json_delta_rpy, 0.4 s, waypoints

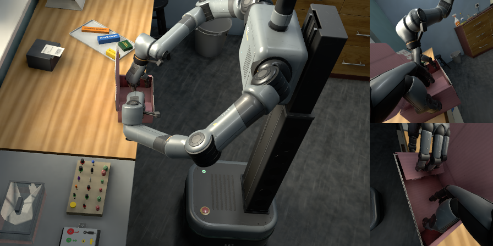R 495 -144 798, -31 -24 -92, 71 58 -40, 28, tips 20 25 124, 28 95 127, 6 44 75, -13 40 67. L 490 4 824, -10 -33 -94, -13 94 -32, 48, tips 17 -12 124, 26 -76 125, 6 -77 124, -15 -78 121. Base. Camera 446 1205 2095, -8 -67 -74, -99 -1 11

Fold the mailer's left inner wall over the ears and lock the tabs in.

{"right": {"position": {"x": -6.0, "y": -5.5, "z": -16.8}, "rotation": {"roll": -2.5, "pitch": 3.1, "yaw": -0.3}, "grip": 0.34, "thumb": {"thumb_x": -0.1, "thumb_y": 0.1, "thumb_z": 0.0}, "index": {"index_x": 1.0, "index_y": 10.4, "index_z": -3.2}, "middle": {"middle_x": 0.0, "middle_y": 0.0, "middle_z": -0.1}, "ring": {"ring_x": -0.1, "ring_y": -0.1, "ring_z": -0.5}}, "left": {"position": {"x": 5.3, "y": 2.2, "z": -30.3}, "rotation": {"roll": 13.4, "pitch": 0.3, "yaw": -1.4}, "grip": 0.46, "thumb": {"thumb_x": 0.1, "thumb_y": -0.3, "thumb_z": 0.0}, "index": {"index_x": -0.3, "index_y": 7.0, "index_z": 0.0}, "middle": {"middle_x": 0.0, "middle_y": -0.4, "middle_z": 0.2}, "ring": {"ring_x": 0.1, "ring_y": 6.5, "ring_z": 0.0}}, "base": {"forward": -0.1, "left": 0.0, "turn_left": 0.0}}
